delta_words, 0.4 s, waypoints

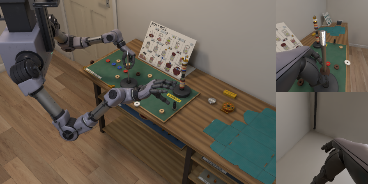R 128 874 992, 92 18 -35, 17 -98 -8, 96, tips 15 -12 123, 26 105 124, 5 106 125, -16 106 122, -40 102 103. L -80 1195 1636, -9 87 -49, -99 -6 8, 14, tips 15 -25 125, 22 -64 126, 5 -44 65, -12 -42 58, -28 -39 52. Base. Camera 1369, -1 66 75, 100 1 0

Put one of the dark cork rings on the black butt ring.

R right 0i500500500r500500500 L down 75 tipaway 0 close 14t502483496i499515495m500499498r500499498l500499499 B500500500
